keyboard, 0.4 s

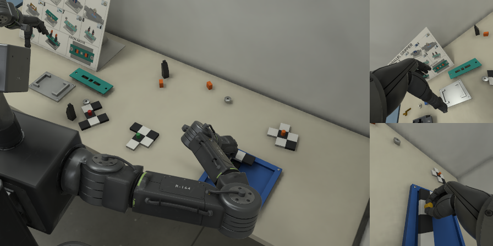R 128 1064 786, 8 100 0, 86 -7 50, 6, tips 12 31 104, 20 49 105, 5 49 105, -8 35 47, -18 35 43. L -479 853 1094, 0 100 0, -37 0 -93, 81, tips 13 10 103, 18 -89 104, 3 -90 105, -11 -90 102, -24 -88 86. Base. Camera 1110, 0 75 66, 100 0 0

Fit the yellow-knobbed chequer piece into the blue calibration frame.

R> f4 w1 k2 e2 j2 x6
